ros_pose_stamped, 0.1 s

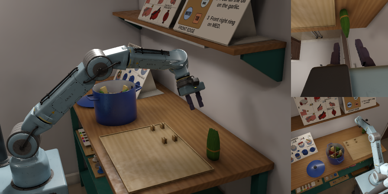R 709 -153 203, 10 -49 -87, 98 22 -1, 36. Camera 129 -1221 706, 31 88 -35, 93 -35 -5
pose: {position: {x: 0.7088, y: -0.1530, z: 0.2026}, orientation: {x: 0.602, y: 0.756, z: -0.163, w: 0.199}}
gripper: {position: 0.0362}

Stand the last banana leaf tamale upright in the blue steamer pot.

pose: {position: {x: 0.7214, y: -0.1942, z: 0.1905}, orientation: {x: 0.602, y: 0.753, z: -0.170, w: 0.206}}
